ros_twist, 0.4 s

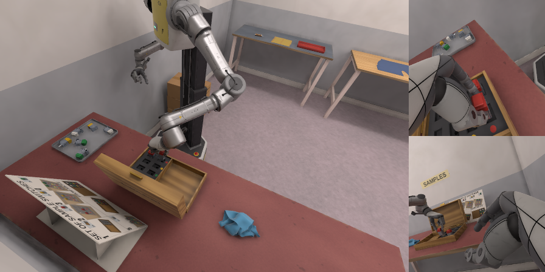R 245 -55 163, -13 92 -37, 87 28 41, 21, tips 14 25 134, 16 76 136, 7 47 80, -11 44 71. L 362 523 97, -11 -7 -99, -56 83 0, 15, tips 15 -27 134, 16 -70 136, 7 -47 78, -11 -44 69. Base. Camera 552 1110 847, -43 -56 -71, -85 52 10

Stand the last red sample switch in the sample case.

right_twist: {linear: {x: 0.001, y: 0.000, z: 0.000}, angular: {x: 0.00, y: 0.00, z: 0.00}}
right_gripper: {position: 0.021}
right_thumb: {thumb_x: 0.000, thumb_y: 0.000, thumb_z: 0.000}
right_index: {index_x: 0.000, index_y: 0.000, index_z: 0.000}
right_middle: {middle_x: 0.000, middle_y: 0.000, middle_z: 0.000}
right_ring: {ring_x: 0.000, ring_y: 0.000, ring_z: 0.000}
left_twist: {linear: {x: 0.001, y: -0.002, z: -0.002}, angular: {x: -0.03, y: 0.06, z: -0.01}}
left_gripper: {position: 0.012}
left_thumb: {thumb_x: 0.000, thumb_y: 0.000, thumb_z: 0.000}
left_index: {index_x: 0.000, index_y: 0.000, index_z: 0.000}
left_middle: {middle_x: 0.000, middle_y: 0.000, middle_z: 0.000}
left_ring: {ring_x: 0.000, ring_y: 0.000, ring_z: 0.000}
cmd_vel: {linear: {x: 0.000, y: 0.000}, angular: {z: 0.000}}
